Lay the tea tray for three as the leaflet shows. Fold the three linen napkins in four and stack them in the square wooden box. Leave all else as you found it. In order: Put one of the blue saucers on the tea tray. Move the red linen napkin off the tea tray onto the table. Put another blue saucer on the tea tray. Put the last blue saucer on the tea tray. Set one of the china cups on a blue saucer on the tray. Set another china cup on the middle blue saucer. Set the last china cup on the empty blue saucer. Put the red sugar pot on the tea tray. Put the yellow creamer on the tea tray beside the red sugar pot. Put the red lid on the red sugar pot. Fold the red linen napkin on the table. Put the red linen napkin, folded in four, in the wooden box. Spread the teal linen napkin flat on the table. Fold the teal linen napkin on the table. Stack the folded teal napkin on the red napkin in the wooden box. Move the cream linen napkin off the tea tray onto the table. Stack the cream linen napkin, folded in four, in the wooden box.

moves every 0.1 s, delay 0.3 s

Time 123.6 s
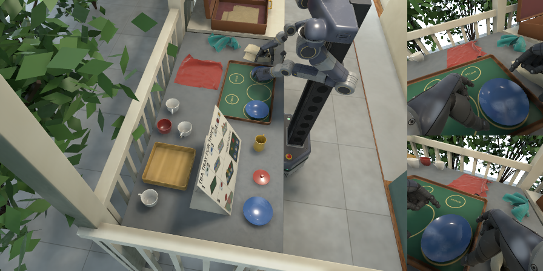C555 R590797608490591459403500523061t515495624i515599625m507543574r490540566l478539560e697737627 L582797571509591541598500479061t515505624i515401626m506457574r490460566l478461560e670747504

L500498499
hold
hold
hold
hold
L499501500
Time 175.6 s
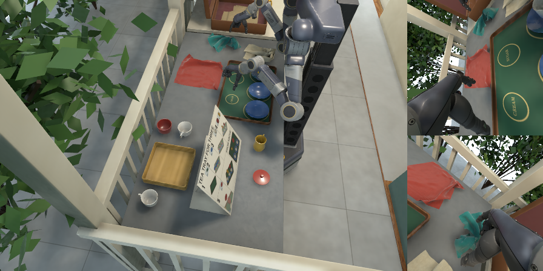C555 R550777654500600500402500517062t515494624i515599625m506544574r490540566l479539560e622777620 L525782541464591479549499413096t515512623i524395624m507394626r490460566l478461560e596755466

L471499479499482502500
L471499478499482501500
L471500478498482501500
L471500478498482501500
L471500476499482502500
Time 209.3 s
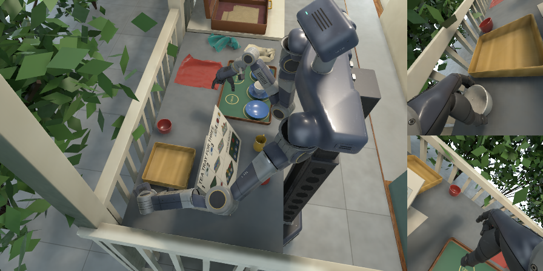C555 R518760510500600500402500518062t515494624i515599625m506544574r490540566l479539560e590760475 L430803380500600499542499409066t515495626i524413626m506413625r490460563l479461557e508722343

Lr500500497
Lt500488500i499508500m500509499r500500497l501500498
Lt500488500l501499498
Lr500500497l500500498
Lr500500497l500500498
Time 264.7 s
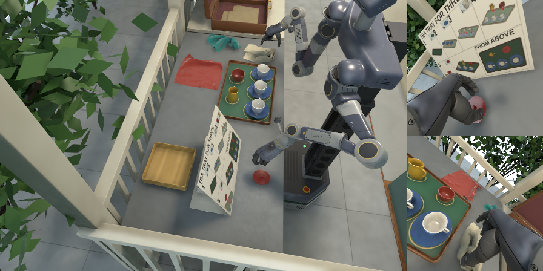C555 R596772614500600500402500518062t515494624i515599625m506544574r490540566l479539560e637776564 L563795417501600500595499532038t515479624i524426625m506426625r490460566l479461560e639705379

L503503488e504498500
L502501494e503500501
L501500499500500500500e502501500
hold
hold
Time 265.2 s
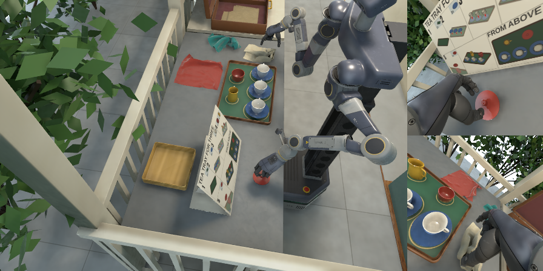C555 R596772614500600500402500518062t515494624i515599625m506544574r490540566l479539560e637776564 L564797409500600500594500535038t515479624i524426625m506426625r490460566l479461560e642702380

hold
hold
L501499501
L501499502
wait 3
L501502501
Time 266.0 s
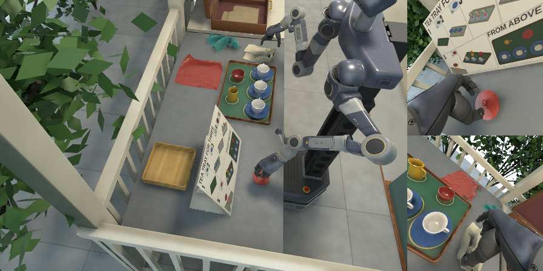C555 R596772614500600500402500518062t515494624i515599625m506544574r490540566l479539560e637776564 L564797410500600500594500535038t515479624i524426625m506426625r490460566l479461560e642703380

L501504500
L501507500t500495500i500502500m500502500r500500499l500500499
L501511500t499500500i500499500m500500501r500501500l499500500
L500513500t500496500i500502500m500502500r500500499l500500499
L500513500t500502500i500501500m500501500r500500501l500500501
L500512500i500501500m500501500l501500500
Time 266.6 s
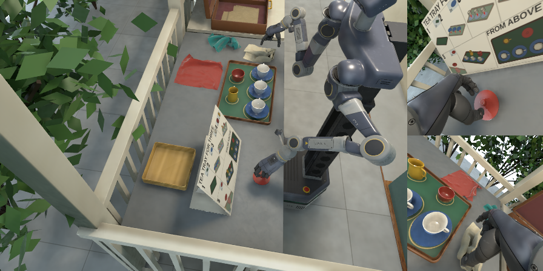C555 R596772614500600500402500518062t515494624i515599625m506544574r490540566l479539560e637776564 L564801410500600500594500535034t515477624i524427625m506427625r490460566l479461559e642706380

L501511500t500502500
L501508500
L501505500
hold
hold
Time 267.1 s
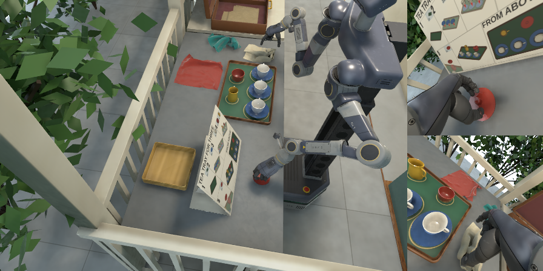C555 R595772614500600500402500518062t515494624i515599625m506544574r490540566l479539560e637776564 L564807410500600500594500535035t515478624i524428625m506428626r490460566l479461559e642713380

Lt500496500i500504500m500504500
Lt500495500i500505500m500505500
Lm500505500
Lt500496500i500505500m500506500
Lt500496500i500505500m500506500
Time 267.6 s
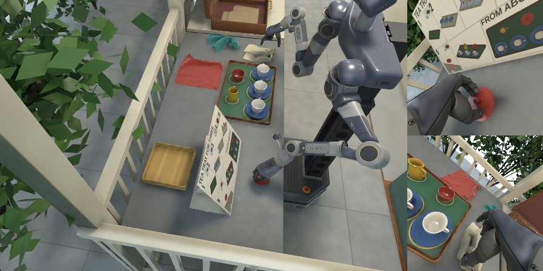C555 R596772614500600500402500518062t515494624i515599625m506544574r490540566l479539560e637776564 L563808409500600500594500535030t515475624i524431625m506430626r490460566l479461559e643713381

Lt500496500i500505500m500506500
Lt500496500i500505500m500506500
Lt500496500i500505500m500506500
Lt500501500i500505500m500506500
L502502501t500501500i500505500m500506500
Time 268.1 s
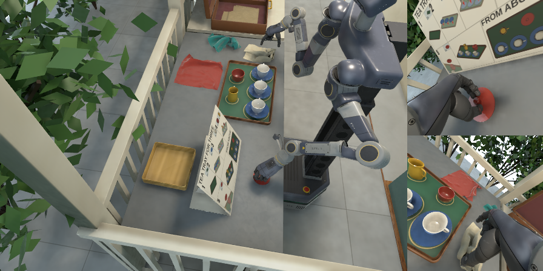C555 R596772614500600500402500518062t515494624i515599625m506544574r490540566l479539560e637776564 L563807409500600500594500535017t515470625i524439625m507437626r490460566l479461559e643713381

Li500505500m500506500
Li500505500m500506500
Li500506500m499500500
Lt500493498i499502499m500501499r500500499
Lt501487497i499503498m500503498r500500497l500500498
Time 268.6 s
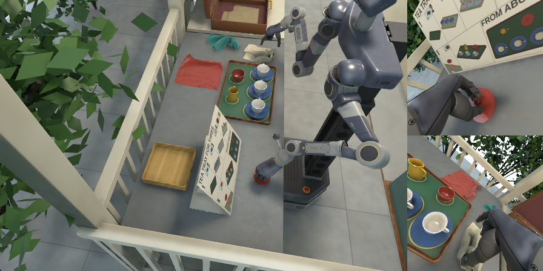C555 R596772614500600500402500518062t515494624i515599625m506544574r490540566l479539560e637776564 L563807410499600500594501535012t515471625i524445626m507444626r490460566l479461559e643713381

Lt501484496i498504497m500506497
Lt502486496i498506497r500500497l501500497
Lt501486496i498507497m499507497r500500497
Lr500500497l501499497
Lr500500497
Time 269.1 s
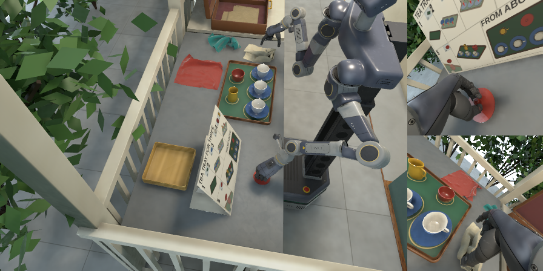C555 R596772614500600500402500518062t515494624i515599625m506544574r490540566l479539560e637776564 L563807410499600500594501535009t515469624i523446625m507444625r490460563l479461557e643714381

hold
Li499506498r500500497l500500498
L501500499
L501499499
L501495500r499499498l500499498
L501492500
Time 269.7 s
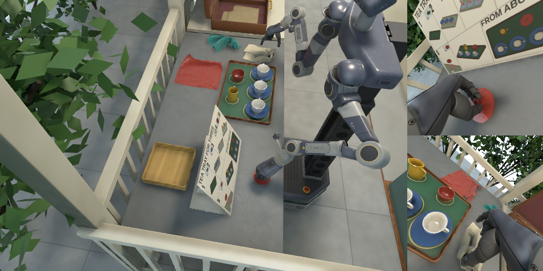C555 R596772614500600500402500518062t515494624i515599625m506544574r490540566l479539560e637776564 L563807410500600500594500535009t515469624i524446625m506444625r491460558l479460553e643713381

L501490501
L501489501m500508497r500498499l500499499
L501489500e496486498
L501490501e496487498
L501493501e498492499
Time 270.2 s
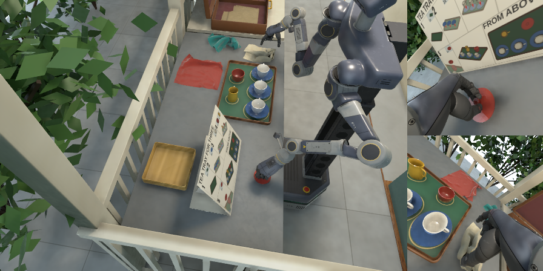C555 R595772614500600500402500518062t515494624i515599625m506544574r490540566l479539560e637776564 L563804409500600500594500535009t515469624i524446625m506444625r490459556l479459551e643710380

L501495500e501497500
hold
hold
hold
L501496503
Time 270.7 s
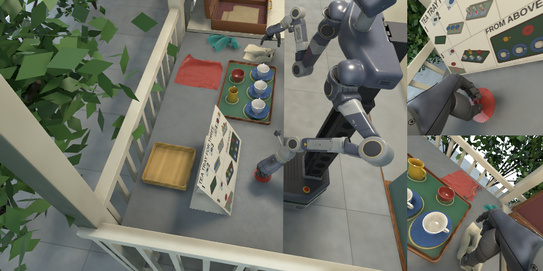C555 R595772614500600500402500518062t515494624i515599625m506544574r490540566l479539560e636776564 L563801410500600500594500535009t515469624i524446625m507444626r490458556l478458551e642706380

L501492505
L501486509
L500481512
L500476516
L500475520500501500500
L499477525500502500500e484489499
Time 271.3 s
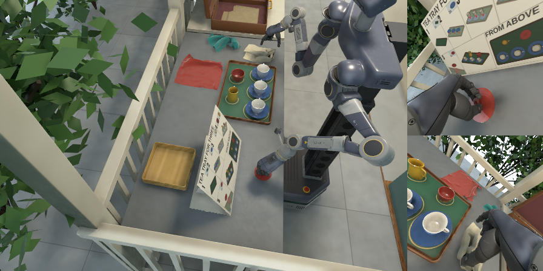C555 R595772614500600500402500518062t515494624i515599625m506544574r490540566l479539560e636776564 L563796412500600500594500535009t515469624i524446625m507444626r490458556l478458551e641703379

L498480529500503500500e480493498
L497484536500505500500e474502498
L497488541500506500500e467510499
L496491544500506500500e459516501
L496493545500507500500e455520505
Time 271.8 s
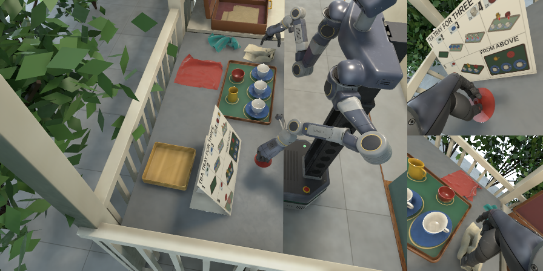C555 R596772614500600500402500518062t515494624i515599625m506544574r490540566l479539560e636776564 L563784425500600500595500531009t515469624i524446625m507444626r490458556l478458551e632699379

L496493546500507500500e452521508
L496492546500507500500e449519513
L496492546500508500500e448517519
L496493546500508500500e449517524
L495493546500507500500e450517529
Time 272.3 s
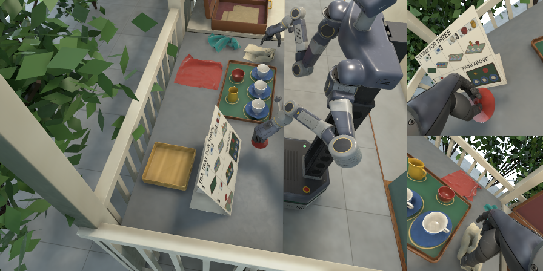C555 R595772614500600500402500518062t515494624i515599625m506544574r490540566l479539560e636776564 L560780450500600500598500519009t515469624i524446625m507444626r490458556l478458551e607710383

L495493546501507500500e453513534
L495495545501507500500m499509495r500499500
L494496545500508500500
L493497545500508500500e466508541
L493498545500508500500e470505540
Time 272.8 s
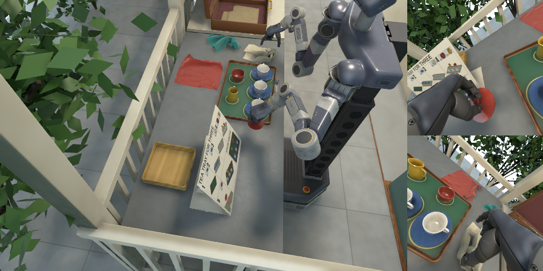C555 R595772614500600500402500518062t515494624i515599625m506544574r490540566l479539560e636776564 L558776475500600500600500505009t515469624i524446625m507444626r490458556l478458551e580718400

L492498545501508501500e475503540
L492498545501507501500e478502539
L492498545500507500500e481502539
L493498545500508500500e484500539
L492498545501508501500e487498537
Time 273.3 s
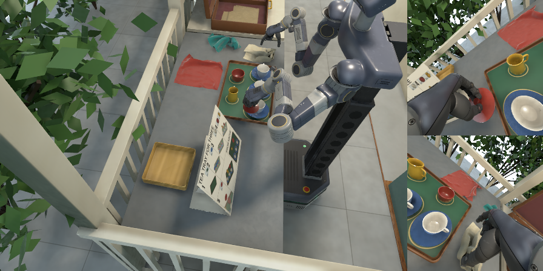C555 R596772614500600500402500518062t515494624i515599625m506544574r490540566l479539560e637776564 L553775503500600500599500489009t515469624i524446625m506444625r490457556l478458551e565721423

L492498544501508501500e490498536
L492498544501508500500e493500536
L492498544501507500500e495500536
L494499542501507501500e496497534
L495500539500507501500e498497533
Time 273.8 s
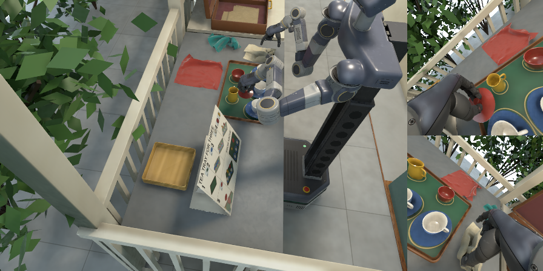C555 R596772614500600500402500518062t515494624i515599625m506544574r490540566l479539560e637776564 L549775526500600500597500475009t515469624i524446625m506444625r490457556l478458551e558720444

L496500536500506500500e500499531
L498501534501505500500e502500530
L499502533501505501500e503500527
L500502532501505501500e504500527
L500502531501505500500e505500527
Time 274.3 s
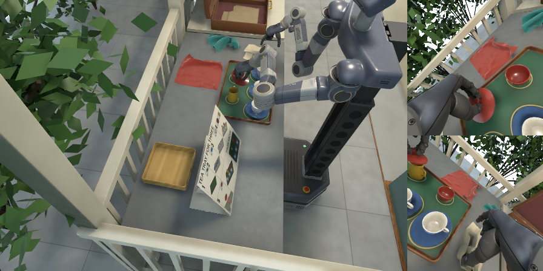C555 R596772614500600500402500518062t515494624i515599625m506544574r490540566l479539560e637776564 L546775551501600499593499463009t515469624i524446625m506444625r490457556l478458551e558719462

L500502531501505500500e506500527
L500502531501504501500e507499526
L500503530501504501500
L501505527500504500500
L502508523500503500500
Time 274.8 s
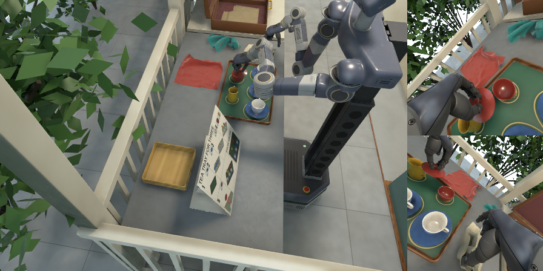C555 R596772614500600500402500518062t515494624i515599625m506544574r490540566l479539560e637776564 L546777569500600500589500454009t515469624i524446625m506444625r490457556l478458551e561719478

L501509518
L501508512
L502506507
L502504504
hold
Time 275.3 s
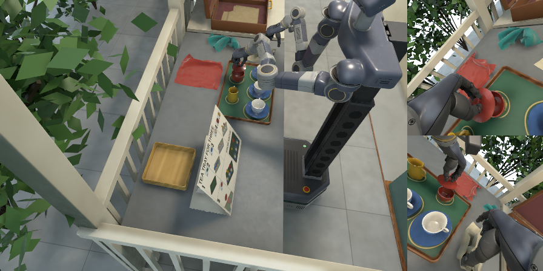C555 R596772614500600500402500518062t515494624i515599625m506544574r490540566l479539560e637776564 L546781581500600500587499450009t515469624i524446625m506444625r490457556l478458551e567721489

hold
hold
hold
hold
L501499497
hold
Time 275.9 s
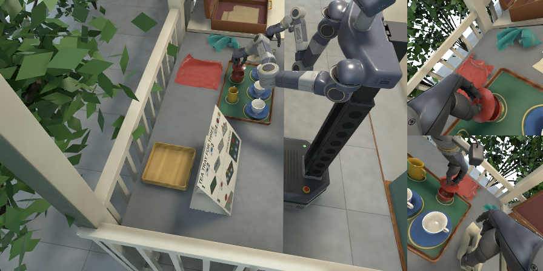C555 R596772614500600500402500518062t515494624i515599625m506544574r490540566l479539560e637776564 L547783583500600500587500450009t515469624i524446625m506444625r490457556l478458551e568721490

hold
hold
L501502499
L501505499
L501509499
L500512499e502502501
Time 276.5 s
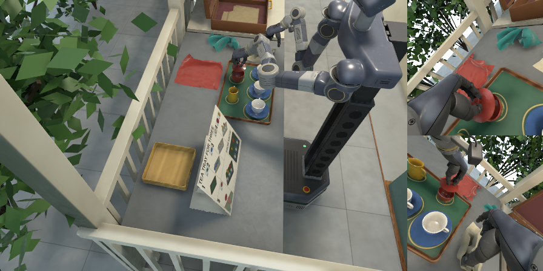C555 R596772614500600500402500518062t515494624i515599625m506544574r490540566l479539560e637776564 L547783582500600500587500451009t515469624i524446625m506444625r490457556l478458551e567722490

L501514498
L501513498t500487496i499505498
L501510499
L500507499
L501505499
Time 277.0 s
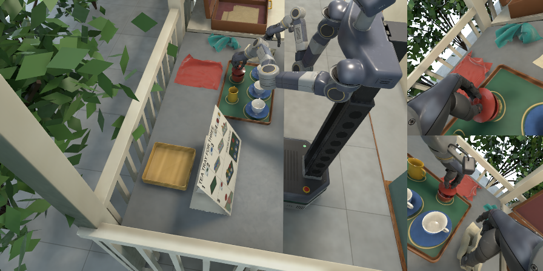C555 R596772614500600500402500518062t515494624i515599625m506544574r490540566l479539560e637776564 L547790582500600500587500451009t515469624i524446625m506444625r490457556l478458551e569724490

L501504499
L501502499
L501501499
hold
hold
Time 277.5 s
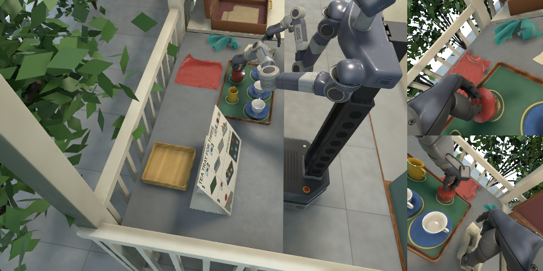C555 R596772614500600500402500518062t515494624i515599625m506544574r490540566l479539560e637776564 L547794582500600500587500451009t515469624i524446625m506444625r490457556l478458551e570726491

hold
L501500498
hold
L501501499
L501501499
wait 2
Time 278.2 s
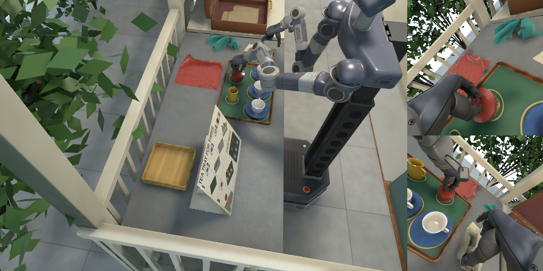C555 R596772614500600500402500518062t515494624i515599625m506544574r490540566l479539560e637776564 L547794582500600500587500451009t515469624i524446625m506444625r490457556l478458551e570726491

hold
hold
L501500499
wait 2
Lt500489497i499503499m500506497
Lt500496499i500501500m500502499
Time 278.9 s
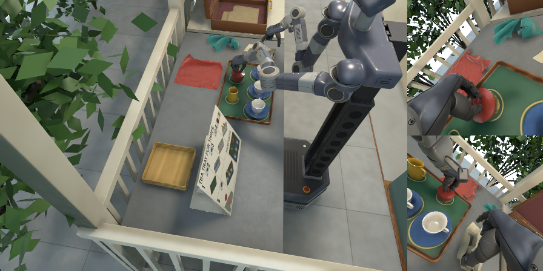C555 R596772614500600500402500518062t515494624i515599625m506544574r490540566l479539560e637776564 L547795582500600500587500450009t515469624i524447625m506444625r490457556l478458551e570726491

Lt500501500i500499500m500499500
Lt500502500i500498500m500498500
Lt500503500i500496500m500497500
Lt500504500i500495500m500496500
Lt500509500i500484500m500485500r500502503l500501503
Lt500506500i500486500m500485500r500503504
Lt500502500i500490500m500491500r500501505l501502506
Li500497500m500499500r500501503l500501503
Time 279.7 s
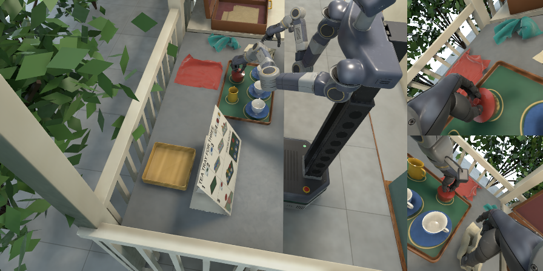C555 R596772614500600499402500518062t515494624i515599625m506544574r490540566l479539560e637776564 L547795582500600500587500450018t515474625i524441625m506440625r490457556l478458551e570727491

hold
Lr500500502l500500502
Lr500500502
hold
Lr500500502l500500502
Lm500499500r500500502
Lr500500502
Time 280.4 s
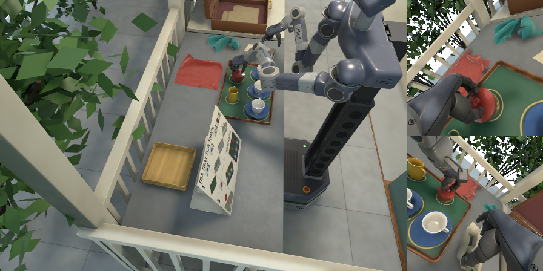C555 R596772614500600500402500518062t515494624i515599625m506544574r490540566l479539560e637776564 L547795582500600500587500451033t515477625i524429625m506429625r490460564l478461558e570727491

L501498499t500502500i500498500m500498500l501500501
L501495499
L500490499t500503500i500498500m500498500
L500483499
L501476499t500502500i500498500m500498500
L501471499e494484497
L501470498
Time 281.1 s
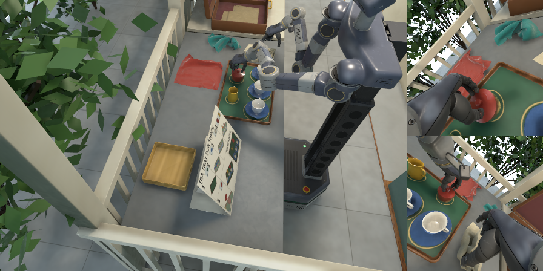C555 R596772614500600499402500518062t515494624i515599625m506544574r490540566l479539560e637776564 L547791582500600500587500450038t515480625i524427625m506426625r490460566l479461560e569725490

L501477498
L501485499
L501492499
hold
hold
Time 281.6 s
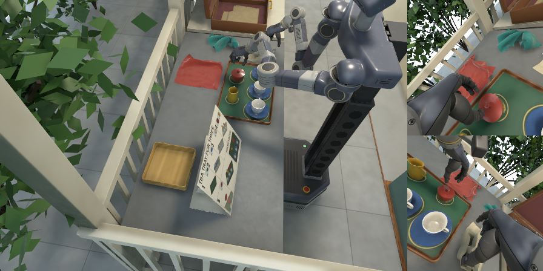C555 R596772614500600500402500518062t515494624i515599625m506544574r490540566l479539560e637776564 L547778582500600500587500450041t515481625i524425625m506425625r490460566l479461560e566719489

hold
Lt500504500i499495501m499504498
Lt500513501i497485502m499517488
Lt500523500i494479500m499530468
Lt501526499i493478498m500525459
Lt500519498i494484497m501513467
Lt500510498
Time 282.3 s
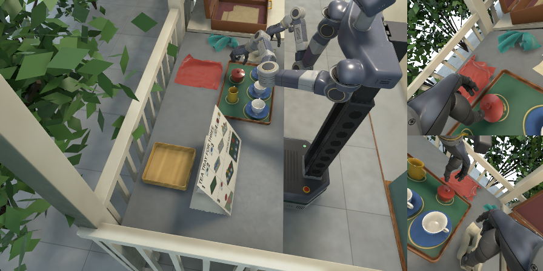C555 R596772614500600500402500518062t515494624i515599625m506544574r490540566l479539560e637776564 L547777582500600500587500451051t514493626i521411627m505444611r490460566l479461560e566718489

Li499497499m501501493
Lm500500495
R500499498t500501500i500499500 L500499498t500498501i500501501
R496498495 L498497493t500499500i500501500
R491497491t500504500i500496500 L495496486500498500500t501495501i500503501
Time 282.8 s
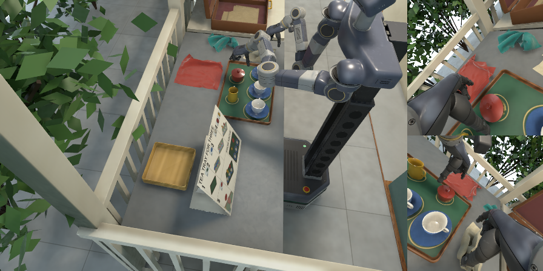C555 R596772614500600500402500518062t515494624i515599625m506544574r490540566l479539560e637776564 L547778582500600500587500451071t515512623i515395624m506457576r490460566l479461560e566718489

R482495485t500504501i500495501l500500499 L490493475500496500500t501497501i500505502
R474493479t500503500i500496500l500499500 L487490465500495500500t500492502i500511502m500500499r500500499l500500499e487496470
R469492475t500504500i500496500l500499500 L484489459500495500500t500495500i500506500m500500501r500500501l500501500e487496465
R467492474i500496500l500500501 L483489457500494500500t500493499i500505499e489497463
R467493474t500503500i500496500l500501500 L484490457500494500500t500501500i500496499m500500501r500500501e491497463
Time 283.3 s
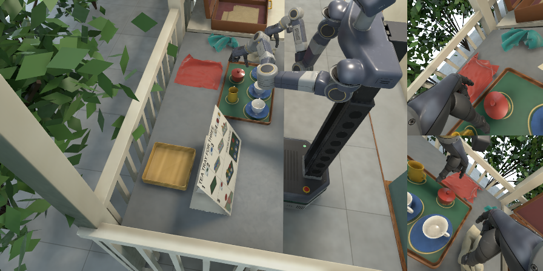C555 R589771610500600499402500518056t515498625i515594626m506544574r490540566l479539559e636776563 L543775574500600500589500454064t515508624i515399625m506457574r490460566l479461560e562718480

R466495473t500504500i500495500 L484492457500495500500t500493501i500504501m500500497r500500498l500499498e493497464
R466499471i500496500 L483496458499495500500t500495500i500503500m500500499r500500499l500499500e496500465
R465501470t500504500i500495500 L483499459499495500500t500491499i500508499e498500466
R465503470t500504500 L484501459500495500500t500493499i500506499r500500501l500500501e500502466
R465504470i500495500 L484502459500495500500t499500500i500499500e502502466
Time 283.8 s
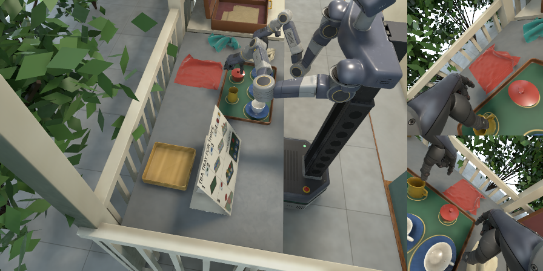C555 R568768594501600500402501518046t515504625i515587625m506544574r490540566l479539560e632775562 L532771549500600500593500465050t515498625i515409627m506457573r490460565l479461559e557717460

R464505469t500503500 L484502460500495499500t500494500i500505500m500500499r500500499l500500499e503500469
R464505469t500507500i500495500 L484502460500495499500t500496500i500506500m500500501r499500500l500501500
R465504470t500503500 L484502460500495500500t500492500i500509500
R465504471500499501500t500503500i500496500 L485502460500495500500t500497500i500503500r500500501e508502470
R467504472t500503500 L486502462500495500500t500497500i500504500e508499473
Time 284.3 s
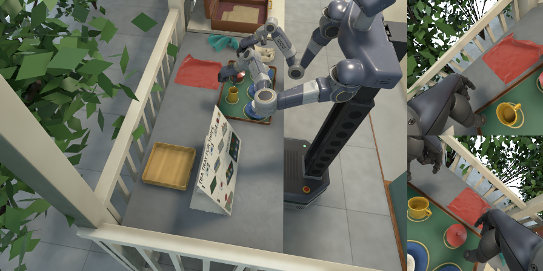C555 R549770579501600500402501518039t515508625i515581625m506544574r490540566l479539560e625773559 L523772529500600500596500473040t515491625i515414626m506457573r490460565l478461559e558717441

R470504475i500497500 L487502466499496500500t500498500i500505500l501500500e508499476
R478503481t500504500 L490501475499497500500t500497500
R487501488t500505500 L494500484t500496500
R494500495i500496499 L498499493500499501500t500497500i500504499m500500499
Ri499500500 Lt500493499i500508498m500500497r500500498l500499498
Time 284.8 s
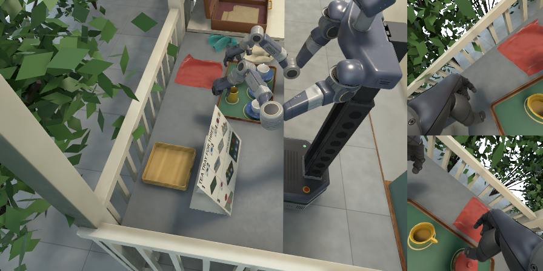C555 R530773564501600500402501517030t515515625i515576626m506544574r490540566l479539560e616770557 L514773508501600500598499482029t515485625i515424626m506457575r490460566l479461560e562718427

Ri500501500 L501499501500500500500t500499500i499500500m500499500r499500500l500499500
Lm500500501r500500501
Lr500500501l500500501
Li500499500
hold
